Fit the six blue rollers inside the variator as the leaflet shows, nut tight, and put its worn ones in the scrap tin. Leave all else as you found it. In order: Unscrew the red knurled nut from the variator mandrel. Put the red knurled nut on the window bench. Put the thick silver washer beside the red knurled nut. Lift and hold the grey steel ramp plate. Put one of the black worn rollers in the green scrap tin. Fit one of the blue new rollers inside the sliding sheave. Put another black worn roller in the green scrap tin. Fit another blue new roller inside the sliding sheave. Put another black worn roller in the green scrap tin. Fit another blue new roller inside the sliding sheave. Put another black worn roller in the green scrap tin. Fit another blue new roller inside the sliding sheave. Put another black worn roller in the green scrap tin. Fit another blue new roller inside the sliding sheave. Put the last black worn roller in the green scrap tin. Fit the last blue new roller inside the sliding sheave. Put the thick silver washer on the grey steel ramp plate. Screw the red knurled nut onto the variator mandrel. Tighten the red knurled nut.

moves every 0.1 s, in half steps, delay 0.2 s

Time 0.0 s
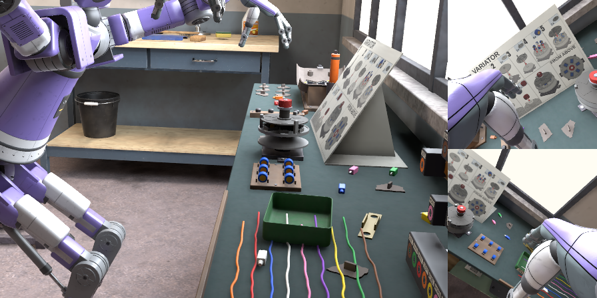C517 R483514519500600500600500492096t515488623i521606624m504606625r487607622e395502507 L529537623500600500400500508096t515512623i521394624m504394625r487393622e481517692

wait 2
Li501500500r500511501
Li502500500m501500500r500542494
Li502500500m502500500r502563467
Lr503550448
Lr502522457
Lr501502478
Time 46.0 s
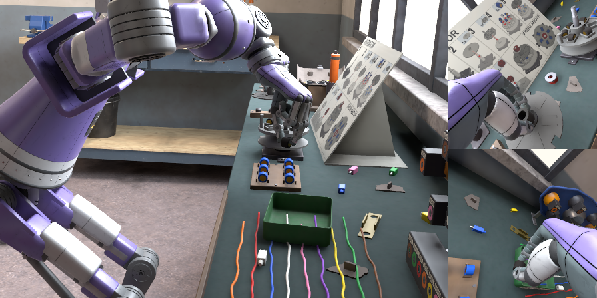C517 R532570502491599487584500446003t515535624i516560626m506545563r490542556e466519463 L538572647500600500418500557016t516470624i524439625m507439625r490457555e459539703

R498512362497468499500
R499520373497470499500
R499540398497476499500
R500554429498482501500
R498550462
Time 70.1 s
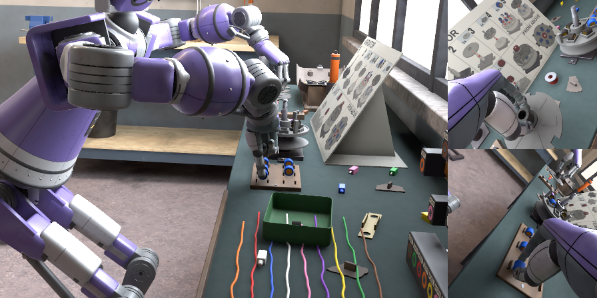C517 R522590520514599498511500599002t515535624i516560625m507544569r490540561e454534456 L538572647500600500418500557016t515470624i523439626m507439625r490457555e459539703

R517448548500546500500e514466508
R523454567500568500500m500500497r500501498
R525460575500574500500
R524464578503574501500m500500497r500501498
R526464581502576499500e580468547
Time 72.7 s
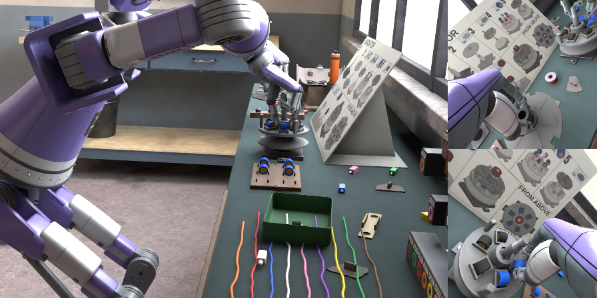C517 R538578568498599486599500489003t516535624i516560625m507545563r490543556e500514505 L538572647500600500418500557016t515470624i523439626m507439625r490457555e459539703

Rt501505499i501495499
Rt500499500i500499500
Ri500501500
R500502500t500499500i500502500
Rt500498500i500502500
Ri500502500
hold
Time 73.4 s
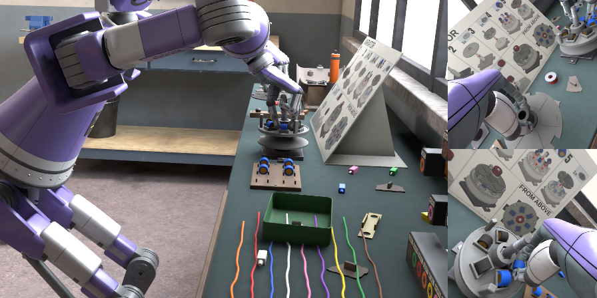C517 R538579569498599486599500489006t516533624i516562625m507545563r490543556e500514505 L538572647500600500418500557016t515470624i523439626m507439625r490457555e459539703

hold
R500490500
R500470500e492480498
R500454500t500499500m500499503r500499502e487470498
R504446503i499500500m500499506r500499505
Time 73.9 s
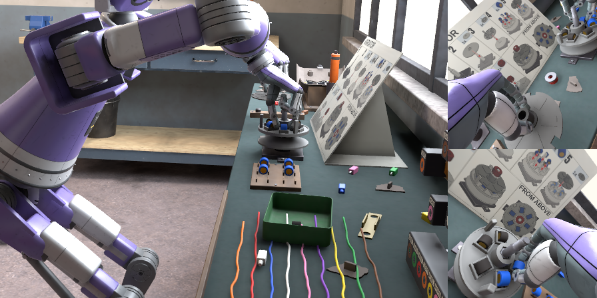C517 R538577569498599486599500489008t515531624i516563625m507545563r490543556e500514505 L538572647500600500418500557016t515470624i523439626m507439625r490457555e459539703

R508454502500480500500t500499500m500499504r500499505
R512472505500446500500t500499500m500497505r500499505
R516488505500420500500m499498504r500499505e480520438
R520498507500408500500m499499504r500499504e480528438
R521502509502406499500r500499503e483538443
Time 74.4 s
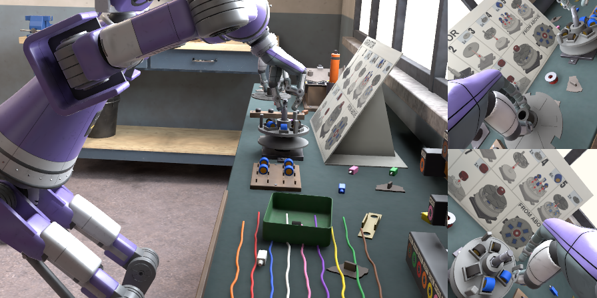C517 R540567570502599486599500514008t515530624i515564625m507542569r490542562e497510501 L538572647500600500418500557016t515470624i523439626m507439625r490457555e459540703

R520504507502404499500m500501502e487540455
R516514505502422499500i500501500
R514528504502454499500
R509540504500480500500m500501502
R503544501
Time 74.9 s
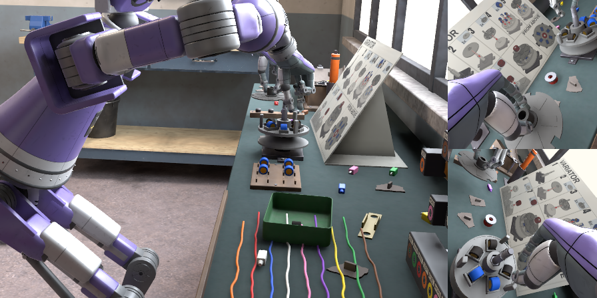C517 R545569572511599491563500578009t515530624i515564625m506543573r490540566e494518489 L538572647500600500418500557016t515470624i523439626m507439625r490457555e459540703

R500540500i500499500
R499530498
R500518500
hold
hold
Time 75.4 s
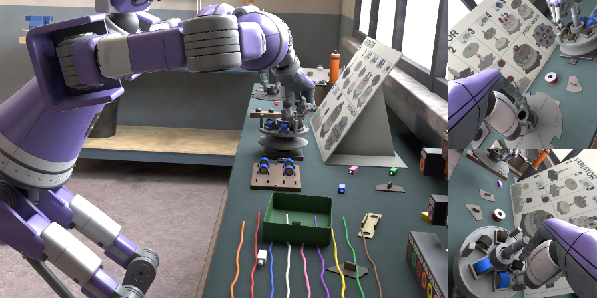C517 R546578572511599492559500580009t515530624i515564625m506543574r490540566e495524488 L538572647500600500418500557016t515470624i523439626m507439625r490457555e459540703

Lt500481494i499509497
hold
Rt500505500i500495500
hold
Rt500505500i501495500
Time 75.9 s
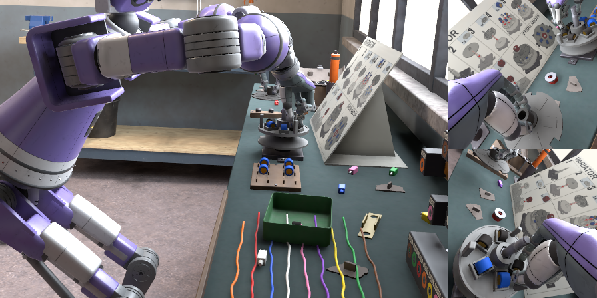C517 R546579572511599492559500580009t515530624i515564625m506543574r490540566e495525488 L538572647500600500418500557016t514470624i524439625m507439625r490457555e459540703

Rt499500500i501496500
Rt500504498i501495498m500500499
Rt501509497i501491497m500500497r500500498
Rt501512496i501489496r500500497
Rm500500497
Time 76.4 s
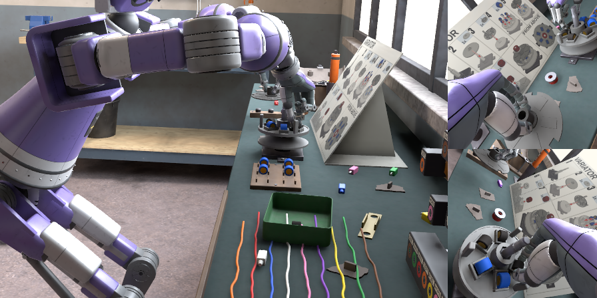C517 R546578572511599492559500580003t515533624i516560625m506543574r490540566e495525488 L538572647500600500418500557016t514470624i524440625m507439625r490457555e459540703

R500494500t501511497m500500497r500500497
R500482500m500500497r500500497 Lt502481494
R499462498m500500497
R498442496m500500497r500501497e493472499
R497438479500506500500e481466485
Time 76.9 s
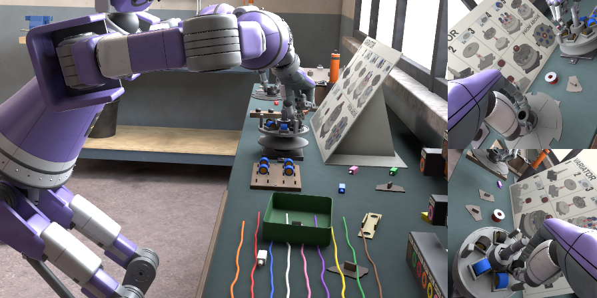C517 R546576572511599492559500580002t515534624i516559625m507544569r490540561e495524488 L538572647500600500418500557016t514470624i524440625m507439625r490457555e459540703

R494448451500516500500m500500497r500501497e468474467
R490468414500526500500e452486446
R486484382500536500500m500500497r500501498e437498430
R485502364498542501500e426510422
R483512361498544501500e419514426 Lt503481494
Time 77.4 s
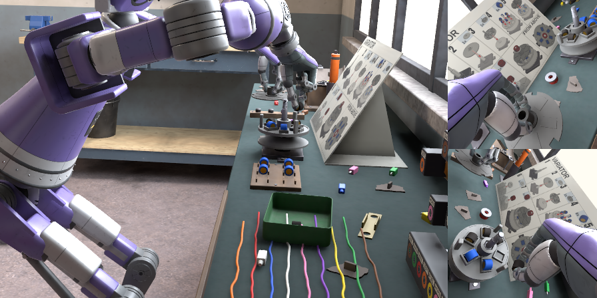C517 R544564559511599490570500572002t515534624i516559625m507544565r490542557e489518482 L538572647500600500418500557016t514470624i524439625m507439625r490457555e459539703

R483514361497546499500t502510497m500501499r500501499e415516432
R483516361497546499500
R485516360497544499500
R485518360498544501500
R484516363498544501500
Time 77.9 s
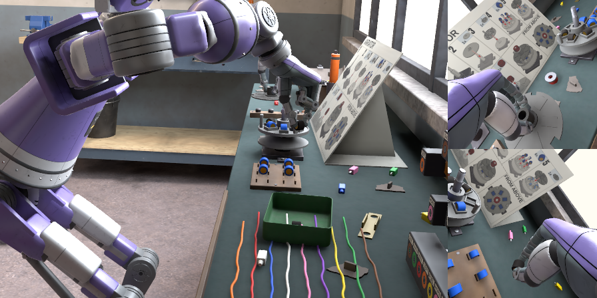C517 R540567522506599486592500538003t516534624i516559625m507545563r490543555e468522464 L538572647500600500418500557016t515470624i524439625m507439625r490457555e459539703

R483516361497544499500e428526473
R483518361497544499500e434522479
R484518358498544501500e441522484
R486528373496540502500
R489546397496534502500
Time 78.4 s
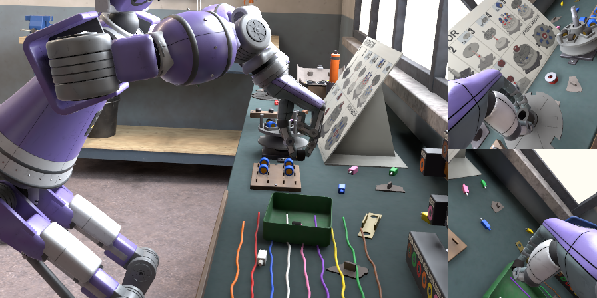C517 R536572486500599484600500499003t516534624i516559625m507545563r490543555e448530455 L538572647500600500418500557016t515470624i524439625m507439625r490457555e459539703

R492556431498522501500
R495552466
R498534492499502498500
R500514500
hold
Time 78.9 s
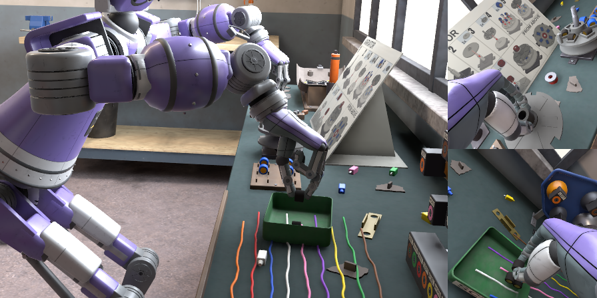C517 R533583466496599484598501479003t516534624i516559625m507545563r490543555e440535453 L538572647500600500418500557016t515470624i524439625m507439625r490457555e459539703

hold
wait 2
R500516500
R500532500
R499540498
R499538498
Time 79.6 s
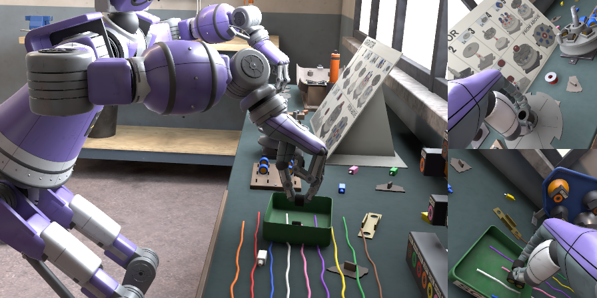C517 R533585466497599483598500479003t516534624i516559625m507545563r490543555e440536453 L538572647500600500418500557016t515470624i524439625m507439625r490457555e459539703

R500532500498500501500
R500520500
R500510500
hold
hold
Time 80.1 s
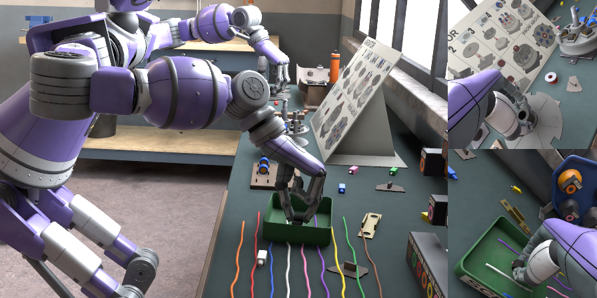C517 R533593466496598483598500479003t516534624i516559625m507545563r490543555e441537453 L538572647500600500418500557016t515470624i524439625m507439625r490457555e459539703

hold
Rt500507498i501493498
Rt500502499i500498499
Rt500499500i500501500
Rt500499500i500501500
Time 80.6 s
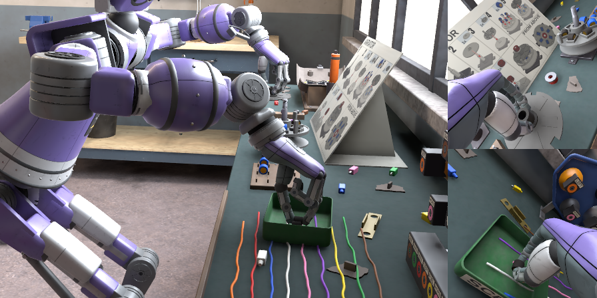C517 R533594466496598483598500479003t516534624i516560625m507545563r490543555e441537453 L538572647500600500418500557016t515470624i524439625m507439625r490457555e459539703

Rt500498500i500502500
Rt500498500i499502500 Lt503481494i497509497
Rt500497500i499503500
Rt500497500i500503500m500499503r500499503
Ri500502500m500500504r500497506
